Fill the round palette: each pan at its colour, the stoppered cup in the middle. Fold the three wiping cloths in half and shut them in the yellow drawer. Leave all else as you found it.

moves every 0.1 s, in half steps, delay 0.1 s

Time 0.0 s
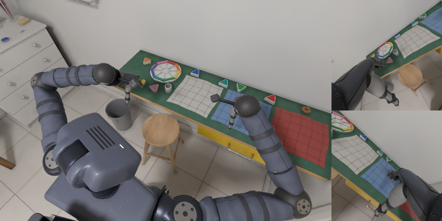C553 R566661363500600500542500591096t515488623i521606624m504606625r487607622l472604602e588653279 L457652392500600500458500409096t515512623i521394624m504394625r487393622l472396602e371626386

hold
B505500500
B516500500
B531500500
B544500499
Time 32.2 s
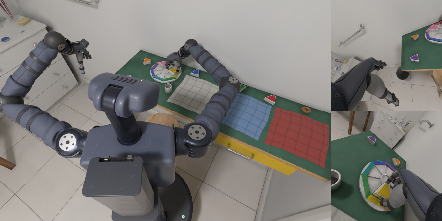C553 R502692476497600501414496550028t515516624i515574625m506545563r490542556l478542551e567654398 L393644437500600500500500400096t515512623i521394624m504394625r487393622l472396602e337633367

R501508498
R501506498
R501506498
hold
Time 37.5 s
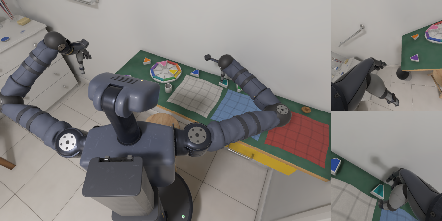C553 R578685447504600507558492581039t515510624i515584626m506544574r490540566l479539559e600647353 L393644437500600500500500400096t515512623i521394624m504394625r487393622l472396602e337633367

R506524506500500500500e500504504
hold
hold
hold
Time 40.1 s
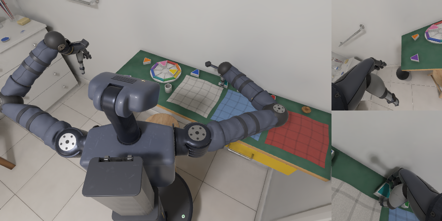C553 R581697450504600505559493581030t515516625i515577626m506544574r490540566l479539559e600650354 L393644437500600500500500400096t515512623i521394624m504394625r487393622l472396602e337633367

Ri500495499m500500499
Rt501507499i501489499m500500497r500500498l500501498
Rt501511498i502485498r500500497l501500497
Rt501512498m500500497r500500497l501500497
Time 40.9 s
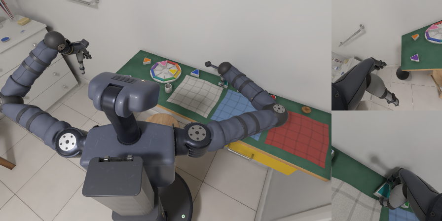C553 R581697450504600505559493581028t515517624i515575625m506544569r490540561l479539555e600650354 L393644437500600500500500400096t515512623i521394624m504394625r487393622l472396602e337633367

R498492499
R498478496m500500497r500501497l500501498
R494458494
R489438491
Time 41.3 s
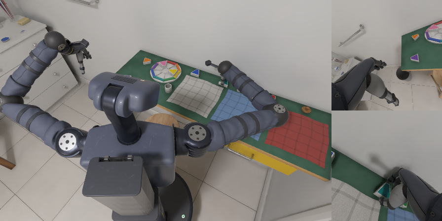C553 R580694449504600505559493581027t515517624i515575625m506544565r490541557l479540552e600649354 L393644437500600500500500400096t515512623i521394624m504394625r487393622l472396602e337633367

R477430492t500514498m500501498r500501499l500501499
R451444502499498502500
R430464513e484484544
R417484519500498500500e477480554
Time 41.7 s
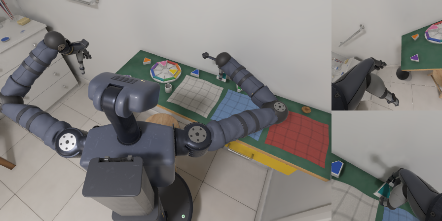C553 R573681449503600505558494581028t515517624i515575625m506545563r490542556l478541551e599647356 L393644437500600500500500400096t515512623i521394624m504394625r487393622l472396602e337633367

R415494522e475488558
R415500522498496499500e471494560
R415502522e465490563
R415500522500498500500
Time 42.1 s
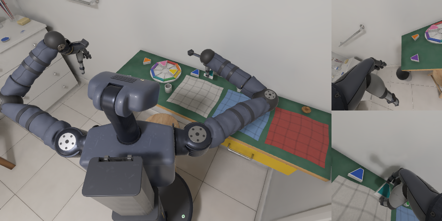C553 R555680453504600505556494582028t514517624i515575625m506545563r490542556l478541551e594644369 L393644437500600500500500400096t515512623i521394624m504394625r487393622l472396602e337633367

R413498521502498501500
R413500521500496500500
R415500522
R415498522500498500500e449490555
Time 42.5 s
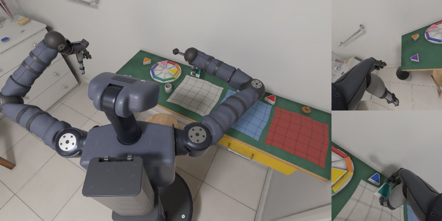C553 R536680458504600505555494583028t514517624i515575625m506545563r490542556l478541551e585643382 L393644437500600500500500400096t515512623i521394624m504394625r487393622l472396602e337633367

R415500522e446486551
R415498522502496501500
R415498522
R416500520500498500500
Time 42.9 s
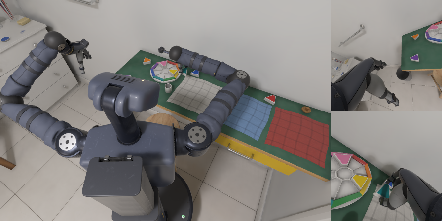C553 R520680462503600505554494584028t514517624i515575625m506545563r490542556l478541551e572641394 L393644437500600500500500400096t515512623i521394624m504394625r487393622l472396602e337633367

R416500520500498500500
R413500521500496500500
R413500521e425494536
R416502520502498501500e423492532
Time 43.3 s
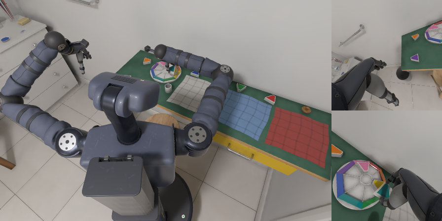C553 R499680468503600505552494585028t514517624i515575625m506545563r490542556l478541551e557641403 L393644437500600500500500400096t515512623i521394624m504394625r487393622l472396602e337633367

R427512518503498499500
R450536511
R474550507500498500500
R491544504
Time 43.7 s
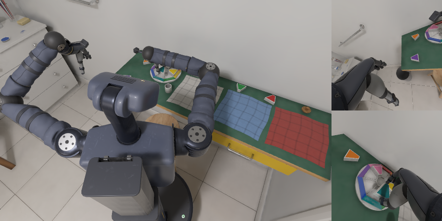C553 R486684471504600506551493586028t514517624i515575625m506545563r490542556l478541551e543641409 L393644437500600500500500400096t515512623i521394624m504394625r487393622l472396602e337633367

R500528500
R501512498
hold
hold
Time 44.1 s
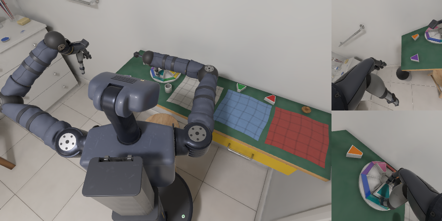C553 R485691471504600506550493586028t514517624i515575625m506545563r490542556l478541551e543645409 L393644437500600500500500400096t515512623i521394624m504394625r487393622l472396602e337633367

R502502501
R502506501
R502508501
R502508501
R502506501
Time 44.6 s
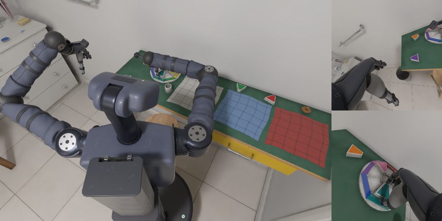C553 R485692471504600506550493586028t514517624i515575625m506545563r490542556l478541551e543646409 L393644437500600500500500400096t515512623i521394624m504394625r487393622l472396602e337633367

R500506500
R500506500
R500506500
hold
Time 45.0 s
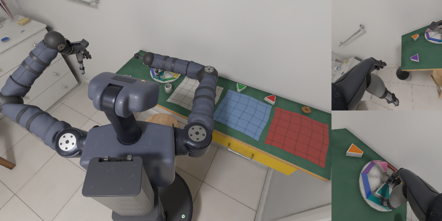C553 R485693472503600506550493586028t514518624i515575625m506545563r490542556l478541551e543647409 L393644437500600500500500400096t515512623i521394624m504394625r487393622l472396602e337633367

hold
R500502500t500507499i501493499
R501498498t501500500i500499500
Rt500498500i500501500
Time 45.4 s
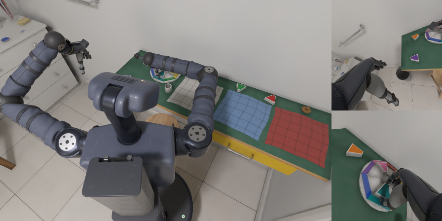C553 R485693472503600506550493586028t514518624i515576625m506545563r490542556l478541551e543647409 L393644437500600500500500400096t515512623i521394624m504394625r487393622l472396602e337633367

Rt500497500i500503500
R500500500t500497500i500504500
Rt500494500i500507500m500499503r500499502l500499501
Rm500499507l501497503
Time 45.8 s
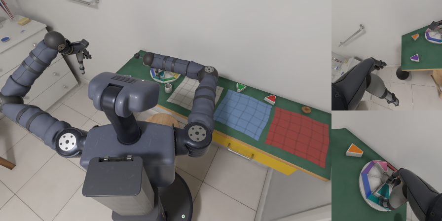C553 R485693471504600506550493586032t515515624i515578626m506545563r490542556l478541551e543647409 L393644437500600500500500400096t515512623i521394624m504394625r487393622l472396602e337633367

Rm500498507r500499506l501499505
Rm500500506r500499504l500499504
Rm500500505l500499503
R500496500r500500502l500500502
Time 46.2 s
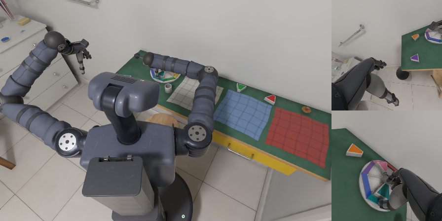C553 R485693472504600506550493586039t515509624i515584626m506543571r490540562l479539556e543647409 L393644437500600500500500400096t515512623i521394624m504394625r487393622l472396602e337633367

R500480500l501500502
R503460499r500500502e501476498
R514440492r500500502l500500502e514462492
R533432485500502500500r500500502
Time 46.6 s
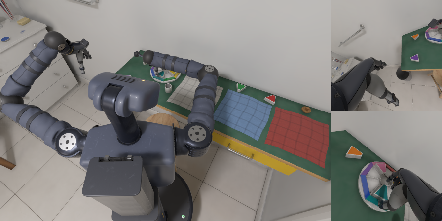C553 R485690472504600506550493586040t515509624i515584626m506543574r490540563l479539558e543644409 L393644437500600500500500400096t515512623i521394624m504394625r487393622l472396602e337633367

R561452475500504500500
R582480467500504500500
R595496463499504502500
R596500461499506502500e585500455
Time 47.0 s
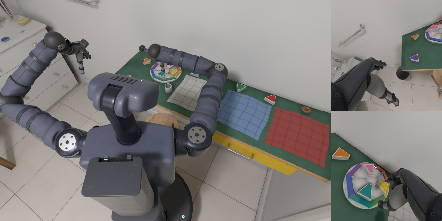C553 R495679468504600506552493585040t515509624i515584626m506543574r490540566l478539560e554640405 L393644437500600500500500400096t515512623i521394624m504394625r487393622l472396602e337633367

R594500460498506499500e581500450
R594500460498506499500e577500445
R593500462498506499500
R595500463500506500500
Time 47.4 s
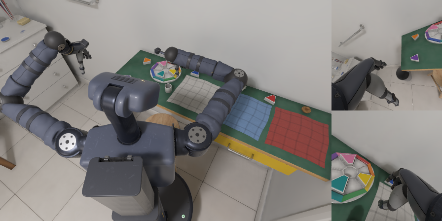C553 R518679458504600506556493583040t515509624i515584626m506543574r490540566l478539560e572640394 L393644437500600500500500400096t515512623i521394624m504394625r487393622l472396602e337633367

R596500461500504500500
R596500461498504499500
R594500460498506499500
R593500462500506500500
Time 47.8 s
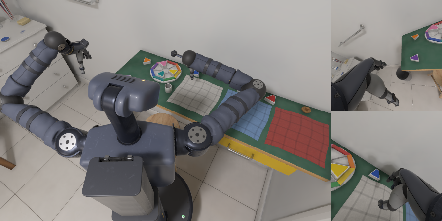C553 R538679450504600506558493581040t515509624i515584626m506543574r490540566l478539560e587643379 L393644437500600500500500400096t515512623i521394624m504394625r487393622l472396602e337633367

R593500462500506500500
R596500461498506499500
R596500461498506499500
R594500460500506500500
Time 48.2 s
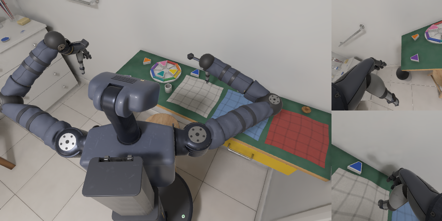C553 R556679443504600505562493578040t515509624i515584626m506543574r490540566l478539560e597645362 L393644437500600500500500400096t515512623i521394624m504394625r487393622l472396602e337633367

R593500462
R594498460500504500500
R596500461500506500500
R596500461500506500500
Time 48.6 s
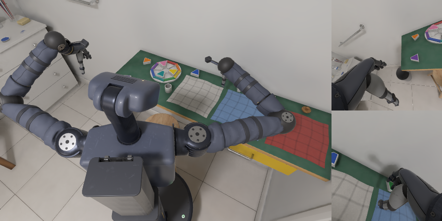C553 R579679433504600505565493576040t515509624i515584626m506543574r490540566l478539560e603648343 L393644437500600500500500400096t515512623i521394624m504394625r487393622l472396602e337633367

R593500462500506500500
R593500462500506500500
R594500460500506500500e499514445 Le500500500
R594500460500506500500
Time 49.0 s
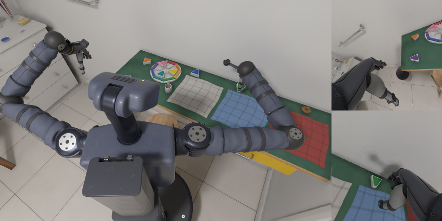C553 R600679425504600505568494573040t515509624i515584626m506543574r490540566l478539560e604649328 L393644437500600500500500400096t515512623i521394624m504394625r487393622l472396602e337633367

R595500463500506500500
R596500461
R593500462500504500500
R590506467501506498500
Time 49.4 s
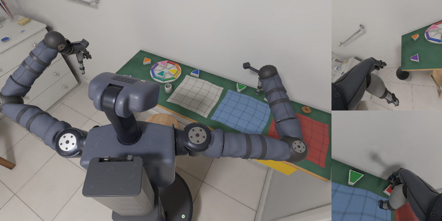C553 R618679418504600504570494571040t515509624i515584626m506543574r490540566l478539560e603652318 L393644437500600500500500400096t515512623i521394624m504394625r487393622l472396602e337633367

R571530486
R548552502500502500500
R526552512
R511536512
